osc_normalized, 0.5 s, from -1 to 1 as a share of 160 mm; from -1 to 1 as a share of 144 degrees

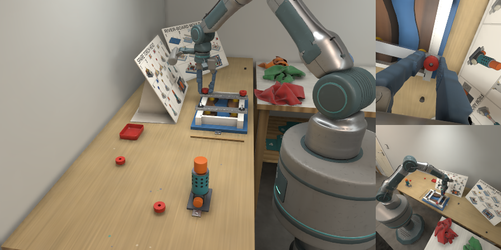R 461 -452 76, 0 1 -100, 100 -7 0, 30. Base. Camera 355 831 598, 11 -87 -48, -99 -13 0

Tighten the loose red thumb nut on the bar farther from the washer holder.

[-0.020, -0.043, -0.005, -0.001, 0.001, -0.252, 0.99, 0.000, 0.000, 0.000]
